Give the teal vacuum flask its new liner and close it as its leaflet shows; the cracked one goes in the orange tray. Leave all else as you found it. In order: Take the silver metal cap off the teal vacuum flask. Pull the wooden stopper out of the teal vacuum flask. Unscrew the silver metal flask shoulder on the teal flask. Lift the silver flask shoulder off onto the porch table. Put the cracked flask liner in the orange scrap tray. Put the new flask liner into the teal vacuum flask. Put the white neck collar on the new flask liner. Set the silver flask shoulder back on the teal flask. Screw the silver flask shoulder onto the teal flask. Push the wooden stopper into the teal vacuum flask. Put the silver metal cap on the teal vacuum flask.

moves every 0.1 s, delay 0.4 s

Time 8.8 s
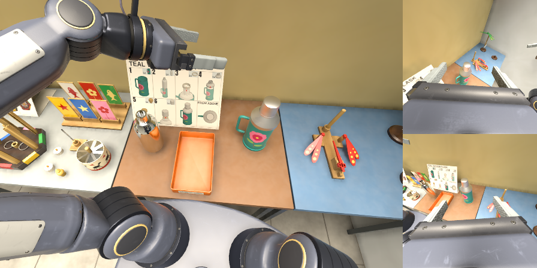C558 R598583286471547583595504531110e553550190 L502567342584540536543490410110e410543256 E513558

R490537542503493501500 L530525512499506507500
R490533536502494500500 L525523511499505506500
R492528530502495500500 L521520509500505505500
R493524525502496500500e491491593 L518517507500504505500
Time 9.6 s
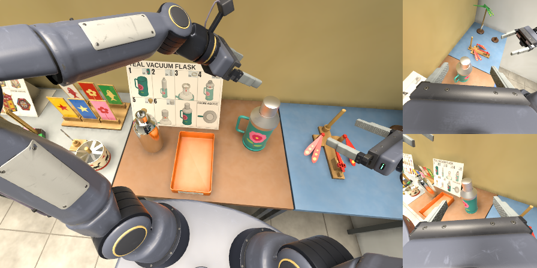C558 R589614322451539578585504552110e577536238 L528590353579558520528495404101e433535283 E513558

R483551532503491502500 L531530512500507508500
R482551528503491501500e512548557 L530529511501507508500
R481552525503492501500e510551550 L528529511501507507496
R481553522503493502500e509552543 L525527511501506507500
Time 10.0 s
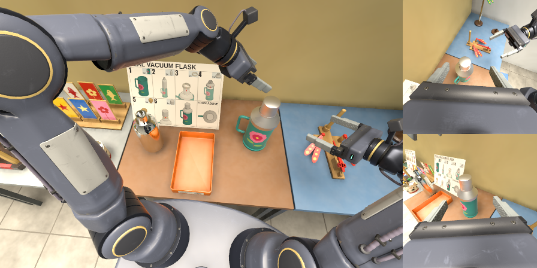C558 R584632338443535574579502561110e581547281 L542602358573567512518497402095e451537298 E513558

R483548518502493502500e507549533 L520523508500505506500
R487535511502495501500e504536522 L514518505500504504500
R490522506501497500500 L509513503501503502500
R494511503 L504507501501502501500
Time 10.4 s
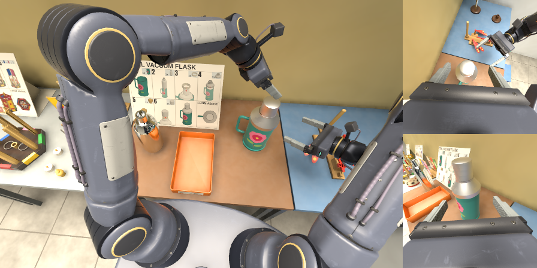C558 R577655350433530567571501571110e586569303 L555615363566575504508499400091e467544308 E513558

R497505501 L501503500
hold
L499499499500500500500
L499499499
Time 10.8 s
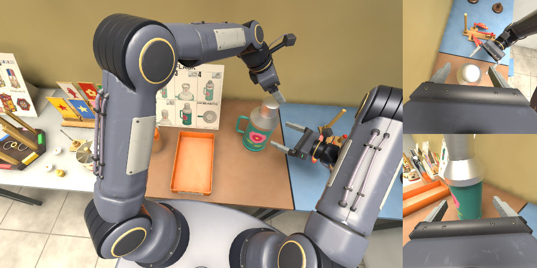C558 R572669354428527564566500575110e587579309 L560622366562579501503500400091e473548311 E513558

hold
hold
hold
R499498499 L498499498
R498498498 L498498498
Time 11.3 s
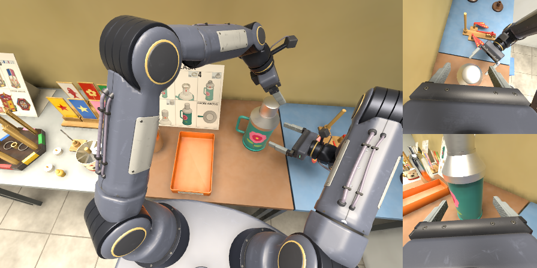C558 R572670355428528563566500575110e587581310 L561623366561579501502500400091e474549312 E513558

hold
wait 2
R490505503501499500500 L497510496500500500497
R481511507 L497521494500500500495
R476512512 L498526495
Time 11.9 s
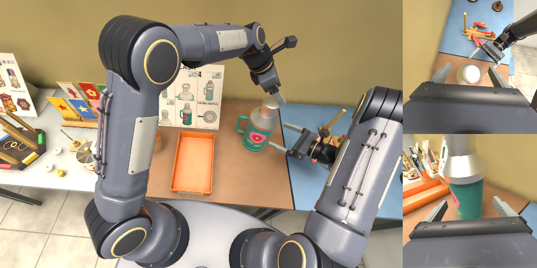C558 R572670354428528563566500575110e587580310 L561623366561579501502500400091e474548312 E513558

R475509517 L498526496500500500496
R477507517e486507510 L498524498
R481506515e487507509 L499521499
R484505512 L499518499
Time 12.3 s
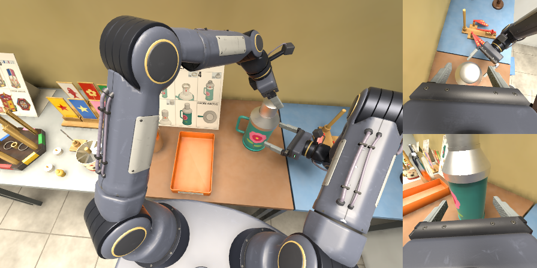C558 R565674358427527563565500576110e585583312 L560630364561579501502500400086e474550313 E513558

R488503509 L499513499
R493501504 L499506498
L499502499
hold
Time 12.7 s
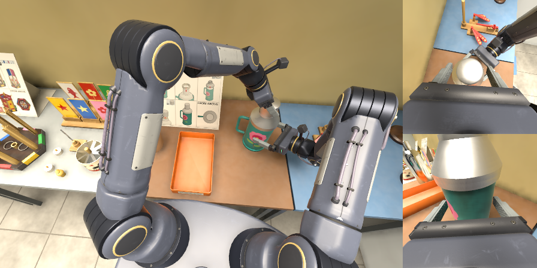C558 R558676364427527563565500576110e581585315 L560639364561579501502500400082e475552316 E513558

R500499499500500500460 L499499499500500500460
R500499499500500500460 L499499499500500500460
R500499499500500500460 L499499499500500500460
hold
R499499499500500500460
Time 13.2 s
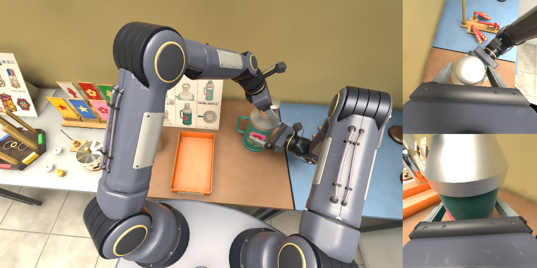C558 R556677366427527563565500576110e580586316 L560641364561579501502500400082e475553318 E513558

R499499499500500500490 L499499499500500500460
R499499499500500500490 L499499499500500500490
R499499499500500500490 L499499499500500500490
L499499499500500500490
hold
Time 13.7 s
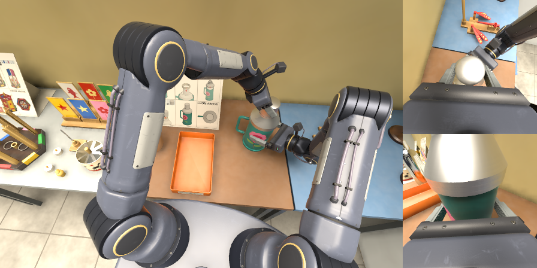C558 R556677366427527563565500576103e580586316 L560641364561579501502500400059e475553318 E513558

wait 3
L499498499502500500500
L499496499504500500500
L499494499
L499493500
L498493499500500500500
L499494499497500500500
hold
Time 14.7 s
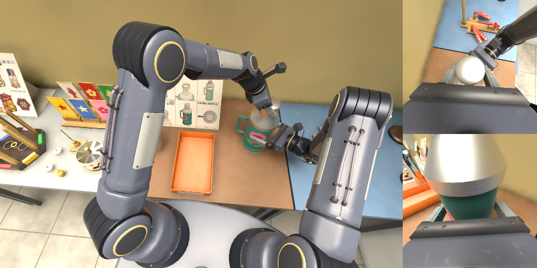C558 R556677366427527563565500576103e580586316 L560641364561579502502501400059e475553317 E513558

L499498499
hold
hold
L499485499
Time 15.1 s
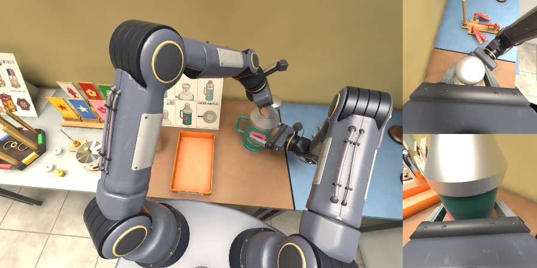C558 R556677366427527563566500575103e580586316 L560638364561579501502501400059e475552316 E513558

L499471499
L499466497
L498473493500502500500
L495481480500505500500
L492489465500507500500
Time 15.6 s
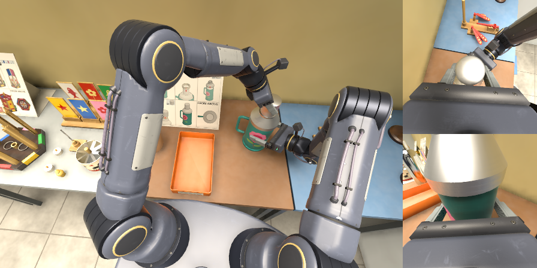C558 R556677366427527563566500576103e580586316 L560634364561579501502500400059e474550313 E513558

L489500449500510500500
L486509440499512500500
L486522438499514500500
L487532444500515500500
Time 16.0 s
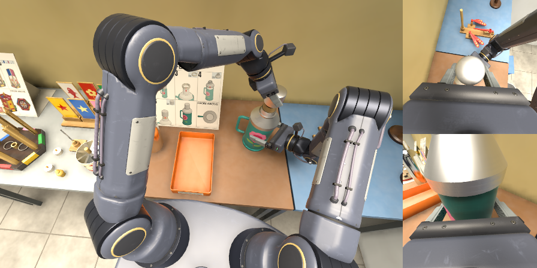C558 R556677366427527563566500575103e580586316 L559625358561579498497500400059e470545308 E513558

L488544452500516500500
L490551460500516500500
L492557468499515500500
L493560475499514500500
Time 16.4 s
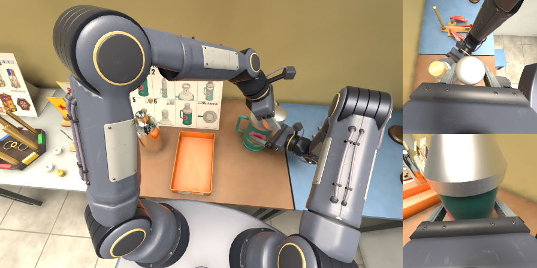C558 R556677366427527563566500575103e580586316 L555629337560579489482500402059e464542304 E513558

L494563481500513500500
L495563486500513500500
L496562490500512500500
L497559493500511500500
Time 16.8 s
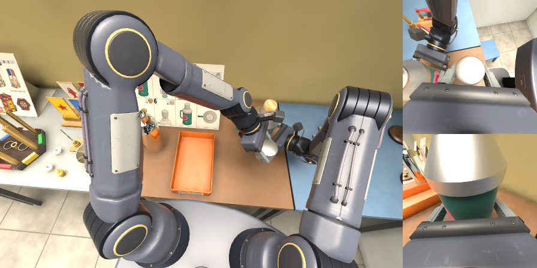C558 R556677366427527563566500575103e580586316 L551650320556579476460500408059e466548314 E513558

L498546496501508500500
L498531499501504500500
L498516499
hold
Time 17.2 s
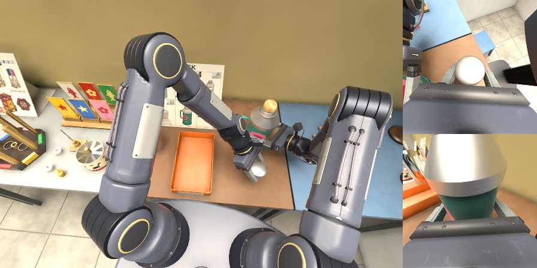C558 R556677366427527563566500575103e580586316 L549677314550579465443499418059e474567330 E513558

hold
hold
hold
L500499500
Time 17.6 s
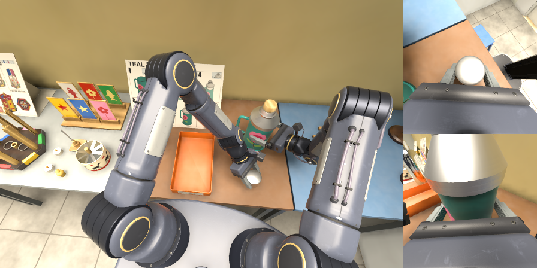C558 R556677366427527563566500575103e580586316 L548692312547579461437500423059e478580337 E513558

hold
hold
hold
L499507499
L499514499
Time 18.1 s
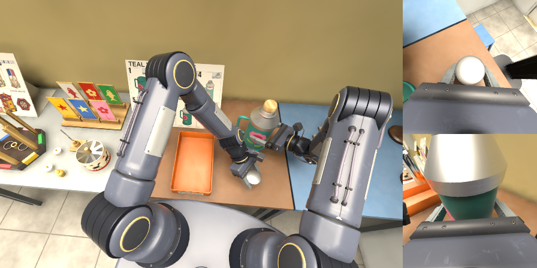C558 R556677366427527563566500575103e580586316 L548692313547579461437500422059e478580337 E513558

L499514499
L500509500
L500504500
L499501500
